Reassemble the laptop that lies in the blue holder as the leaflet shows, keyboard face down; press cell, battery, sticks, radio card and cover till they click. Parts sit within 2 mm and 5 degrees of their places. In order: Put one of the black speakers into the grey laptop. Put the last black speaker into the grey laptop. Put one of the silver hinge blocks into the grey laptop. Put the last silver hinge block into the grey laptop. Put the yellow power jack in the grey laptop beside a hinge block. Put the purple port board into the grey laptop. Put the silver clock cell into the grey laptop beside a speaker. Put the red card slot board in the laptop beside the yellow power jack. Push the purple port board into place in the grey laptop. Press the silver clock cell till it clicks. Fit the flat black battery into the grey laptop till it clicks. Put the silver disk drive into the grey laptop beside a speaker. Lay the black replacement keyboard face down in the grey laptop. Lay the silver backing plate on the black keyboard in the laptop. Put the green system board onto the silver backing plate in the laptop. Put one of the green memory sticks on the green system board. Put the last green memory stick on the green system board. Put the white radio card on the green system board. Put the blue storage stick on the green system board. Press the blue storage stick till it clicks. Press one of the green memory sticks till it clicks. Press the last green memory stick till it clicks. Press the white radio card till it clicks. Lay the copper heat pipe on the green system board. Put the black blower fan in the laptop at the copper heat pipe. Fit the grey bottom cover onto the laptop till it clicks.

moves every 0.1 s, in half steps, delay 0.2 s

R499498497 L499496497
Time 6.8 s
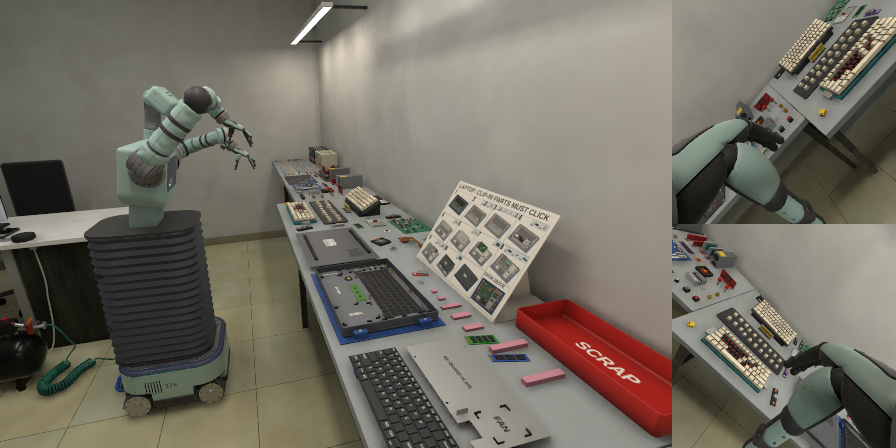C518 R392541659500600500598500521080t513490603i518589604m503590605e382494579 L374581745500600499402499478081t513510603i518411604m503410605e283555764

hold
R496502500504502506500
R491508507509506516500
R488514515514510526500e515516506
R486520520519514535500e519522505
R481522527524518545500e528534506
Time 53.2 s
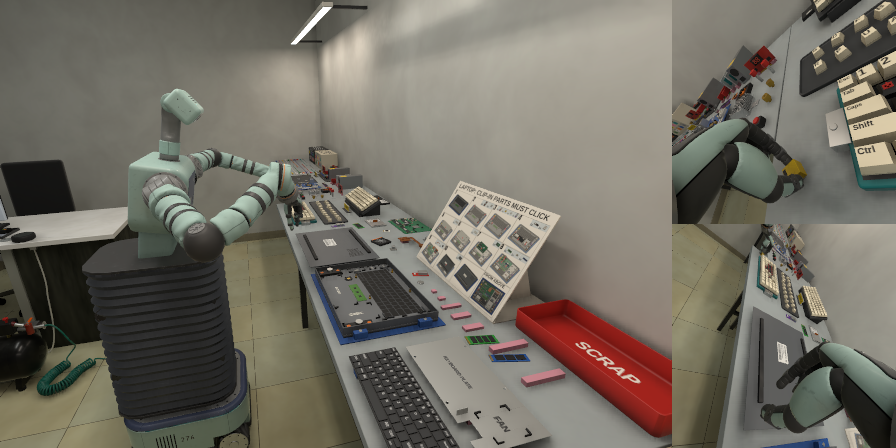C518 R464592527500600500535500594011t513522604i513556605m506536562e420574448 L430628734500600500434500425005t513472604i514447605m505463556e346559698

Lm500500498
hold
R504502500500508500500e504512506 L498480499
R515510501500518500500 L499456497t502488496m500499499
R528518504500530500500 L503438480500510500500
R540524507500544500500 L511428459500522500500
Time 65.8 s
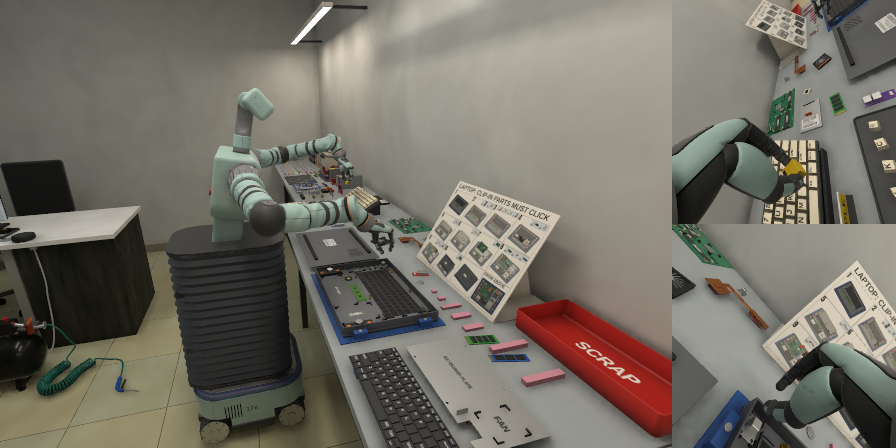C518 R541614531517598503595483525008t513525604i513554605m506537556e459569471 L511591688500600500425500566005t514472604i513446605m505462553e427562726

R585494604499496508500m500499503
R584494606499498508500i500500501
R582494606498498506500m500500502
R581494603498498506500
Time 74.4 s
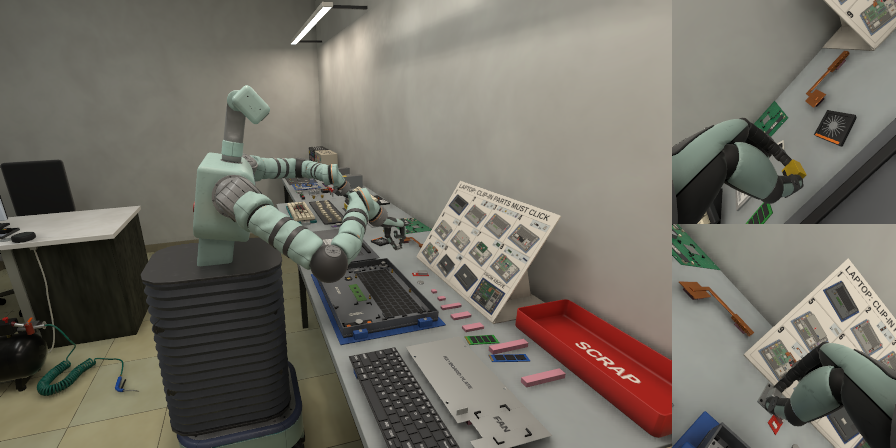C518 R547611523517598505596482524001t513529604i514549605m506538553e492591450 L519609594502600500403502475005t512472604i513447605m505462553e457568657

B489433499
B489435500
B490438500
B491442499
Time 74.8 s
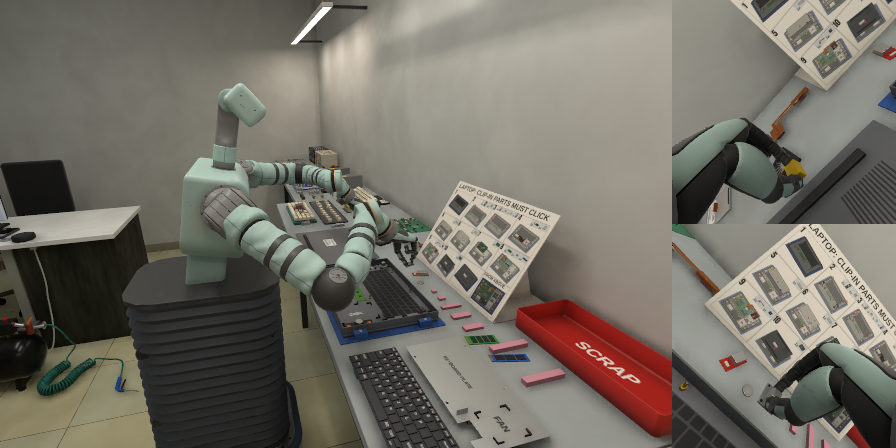C518 R550611491517598505596483524001t513529604i514549605m506538553e494591420 L522609563502600500403502475005t512472604i513447605m505462553e460568626

L499498504 B492446499
B493451500
B493457500
B494464500
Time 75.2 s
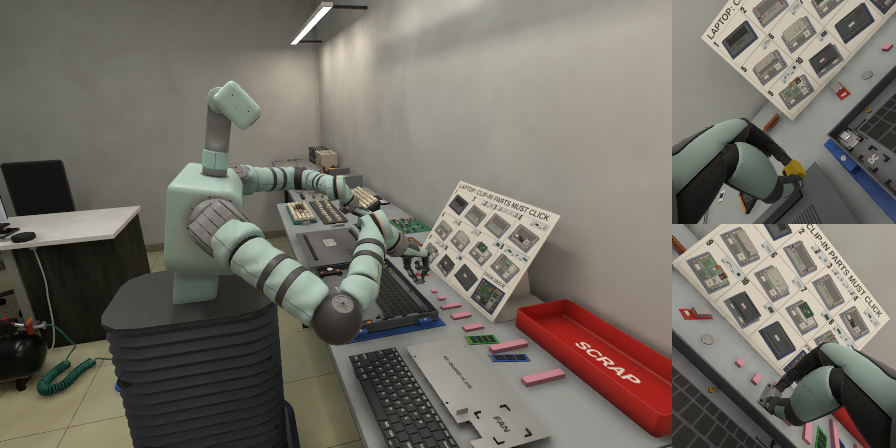C518 R552611465517598505596482523001t513529604i514549605m506538553e496591393 L524609537502600500403502476005t512472604i513447605m505462553e462568600

B495471500
R496496505 B497478500
B498486500
B499494500
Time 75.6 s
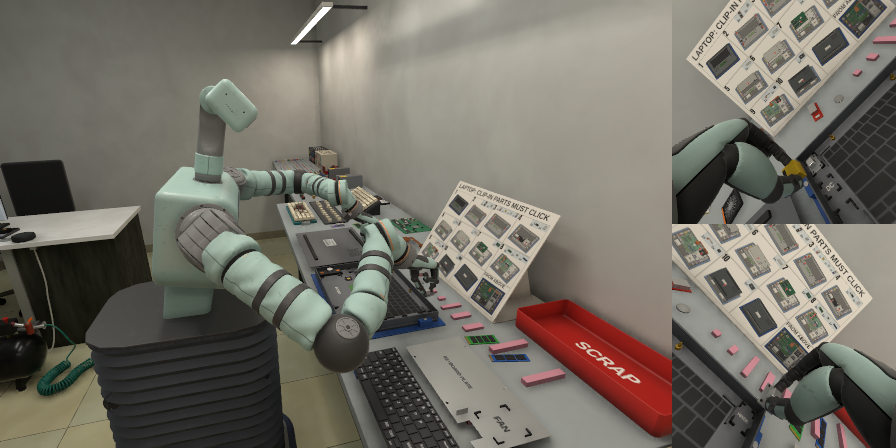C518 R553611450517598505596482523001t513529604i514549605m506538553e498591376 L525609522502600500403502476005t512472604i513447605m505462553e463568583

hold
Lt502488496
hold
hold
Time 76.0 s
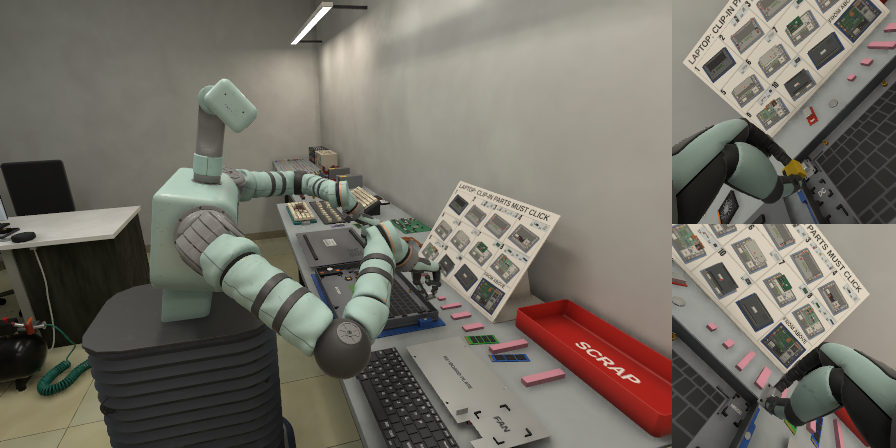C518 R553611448517598505596482524001t513529604i514549605m506538553e498591372 L525609520502600500403502476005t512472604i513447605m505462553e464568579

R497516501
R498536506503502499500
R499544508
R497548507503502499500
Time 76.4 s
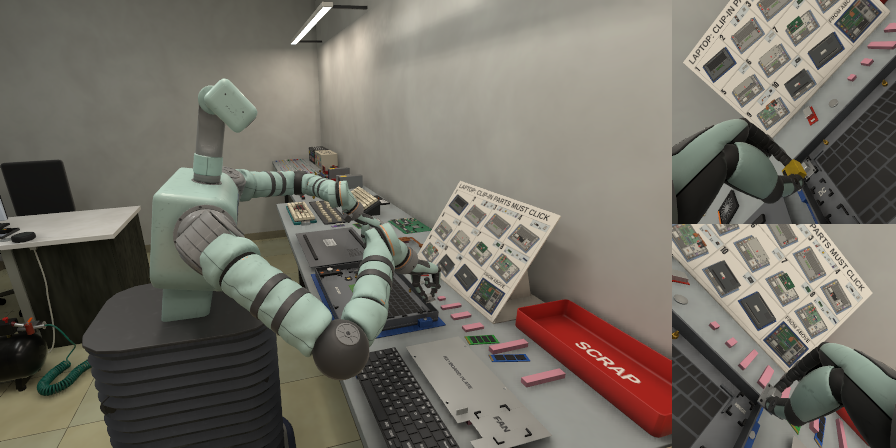C518 R553614448517598505596482523001t513529604i514549605m506538553e498592373 L525609519502600500403502476005t513472604i513447605m505462553e464568579

R499538504
R497524501
hold
hold
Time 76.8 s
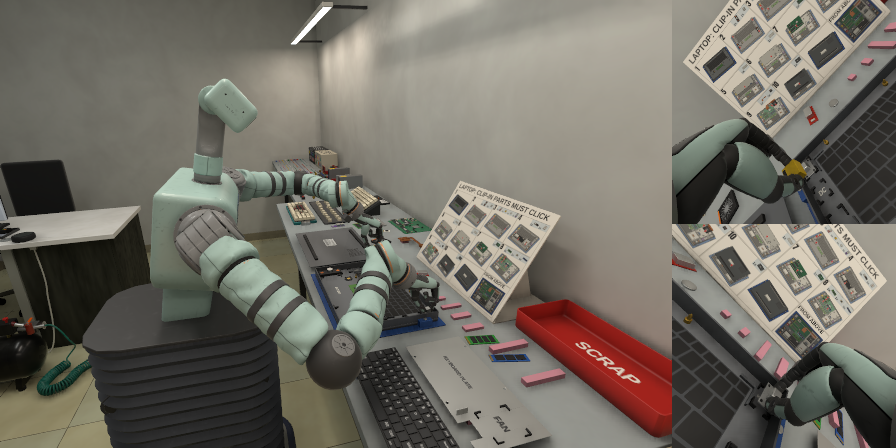C518 R553624450518598506596481522001t513530604i514549605m506538553e495597373 L525609520502600500403502476005t513472604i513447605m505462553e464568579

R498498499
hold
Rt502509497i501492497
Rt500503499i500497499
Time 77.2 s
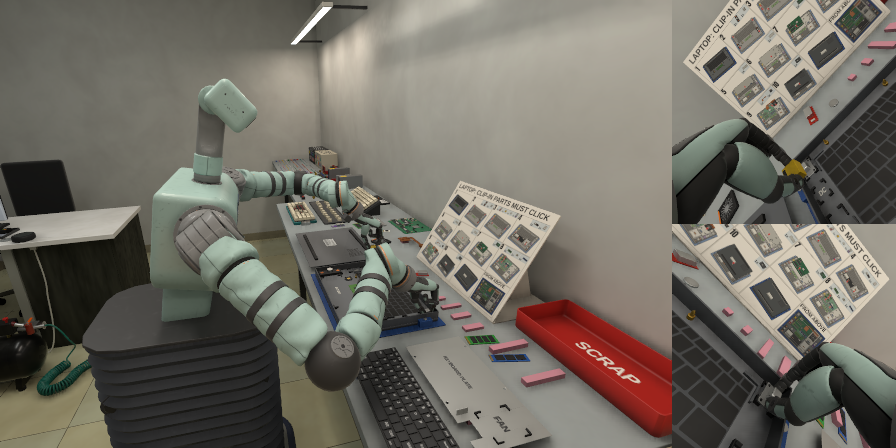C518 R553625450518598506596481522001t514530604i514549605m506538553e494598373 L525609520502600500403502476005t513472604i513447605m505462553e464568579

Rt500499500i500501500
Rt500499500i500501500
Rt500498500i500502500
hold
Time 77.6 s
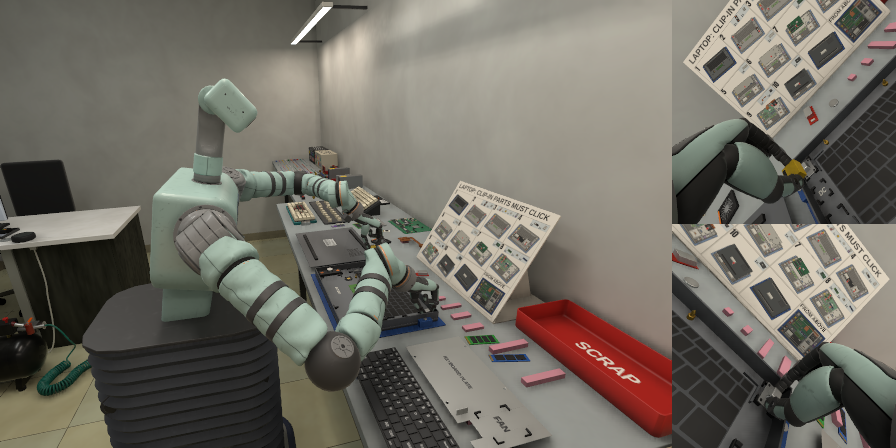C518 R553625450518598506596481522003t514528604i513551605m506538553e494598373 L525609520502600500403502476005t513472604i513447605m505462553e464568579

hold
hold
R498494499 L497500501
R498480499i500502500 L496518505
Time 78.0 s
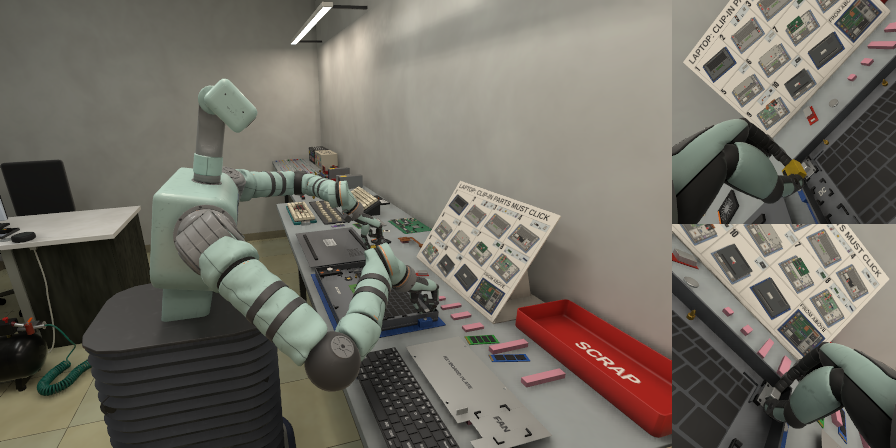C518 R553625450518598506596481522005t514527604i513551605m506538553e494598373 L525609520502600500403502476005t513472604i513447605m505462553e464568579

R496464499500498500500i500501500 L495538507499498497500
R486454491499488502500t500499500m500499503 L496544509
R475448480497474503500t499498500i499501500m500500505 L496538509499498497500
R463448467495460507500m500500505 L496522505
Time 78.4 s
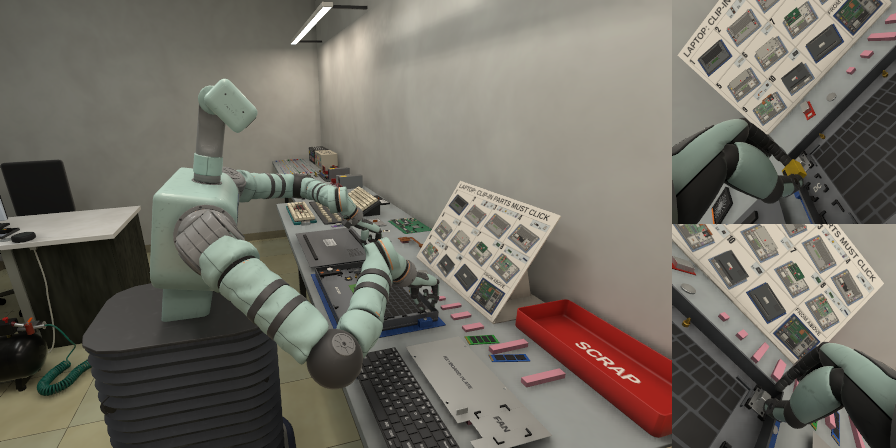C518 R553620449517598507595482524006t514527604i513553605m506538553e495597373 L525615521503600499403503475005t513472604i513447605m505462553e462571580

R455448460495450509500
R452446456495446509500t500499501i500501501
R450446456493446508500m499500502
R450446456493446508500t500499500
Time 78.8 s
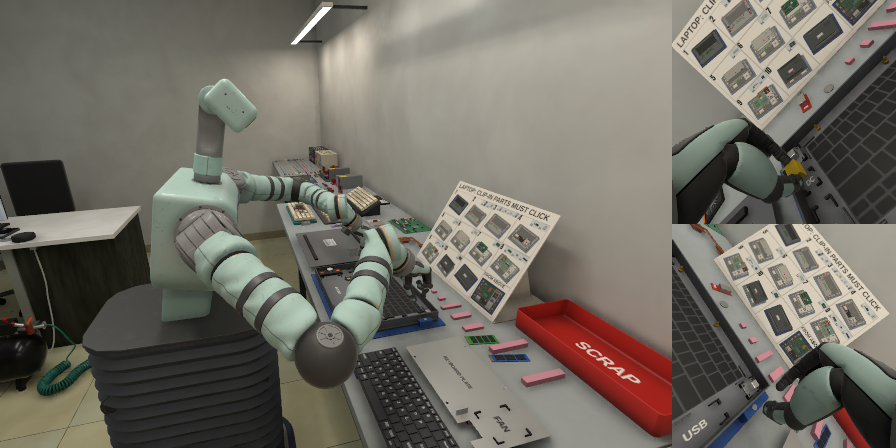C518 R543607440510599507581488558008t513525604i513554605m506537558e490581357 L525619522504600499403504474005t513472604i513447605m505462553e461575580

R452448458493446508500
R456450462493450508500m500500502
R461456466493456506500
R471468474494468504500
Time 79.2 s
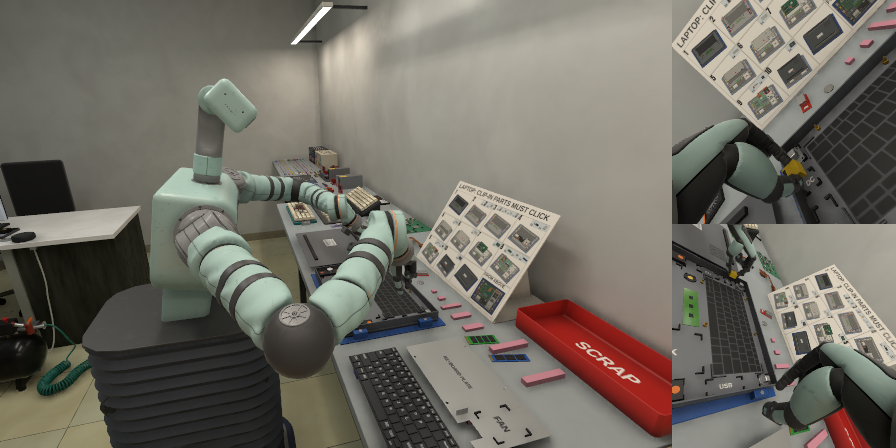C518 R534598432503600504556495583009t513524604i513555606m505537560e485570349 L525619522504600499403504474005t513472604i513447605m505462553e461575580

R478478483496478505500m500500501
R488486491
Rm500500501
R498498499500498500500
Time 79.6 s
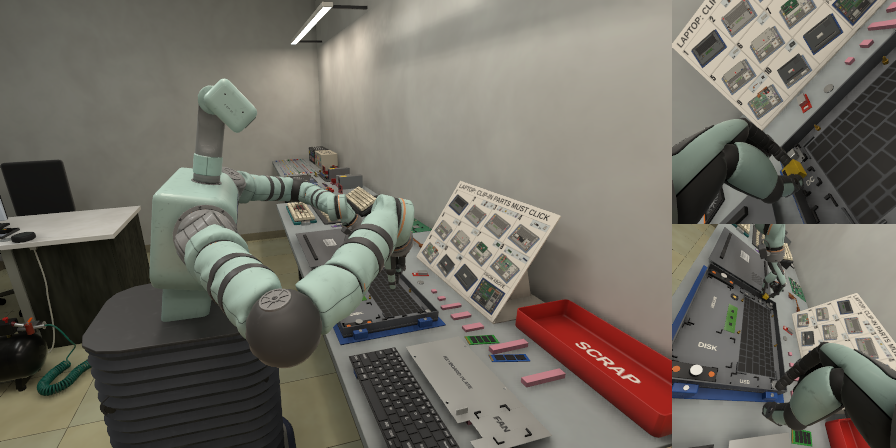C518 R528592427500600501537500593009t513524604i513555606m505537561e481563346 L525619522504600499403504474005t513472604i513447605m505462553e461575580

R497498501
hold
L497498501
L497508501499502504500
L497520501496504505500
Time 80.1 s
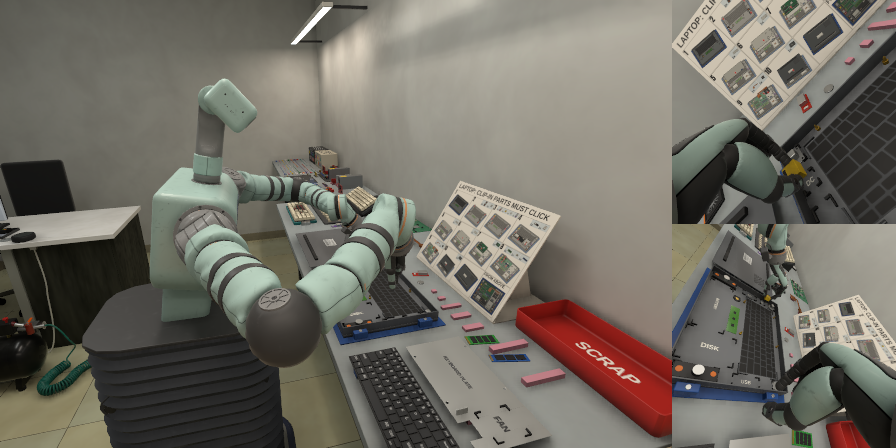C518 R528592427500600501536500593009t513524604i513555606m505537562e481562346 L525619522504600499403504474005t513472604i513447605m505462553e461575580

L497524501
L497520501499502502500
L496510500
hold
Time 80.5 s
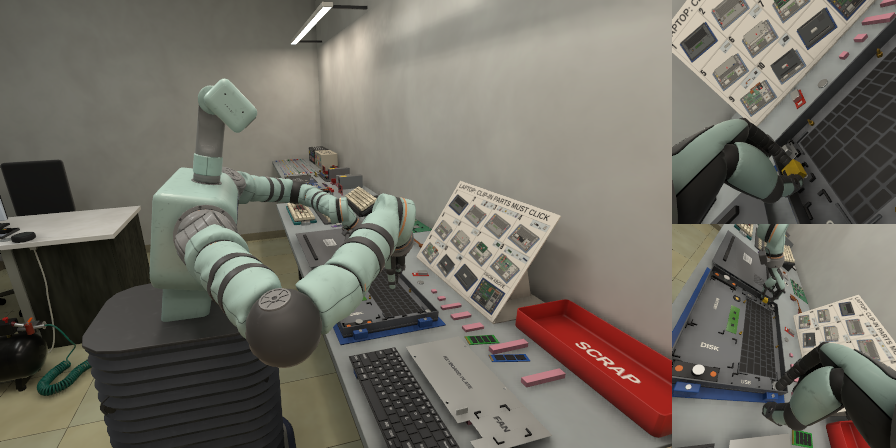C518 R528592427500600501536500593009t513524604i513555606m505537562e481562346 L525623522502600497403501476005t513472604i513447605m505462553e460577580

hold
hold
hold
hold
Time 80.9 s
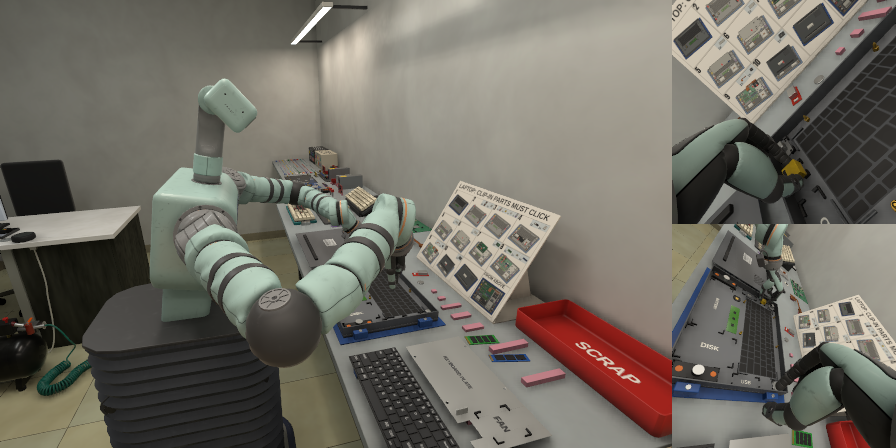C518 R528592427500600501536500593009t513524604i513555606m505537562e481562346 L524625522501600497403500476005t513472604i513447605m505462553e460578580

Rt500497501i500505501
Rt499486502i499516501
Rt500475501i500527500
Rt500471498i500528497
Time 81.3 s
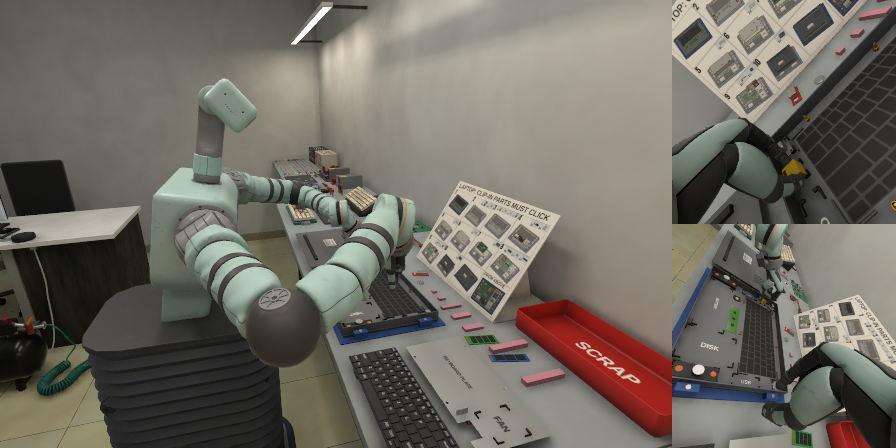C518 R528592427500600501536500593013t513522605i513558606m505537562e481562346 L524625522501600497403500476005t513472604i513447605m505462553e460578580

Rt501478497
hold
Rt500495499
hold
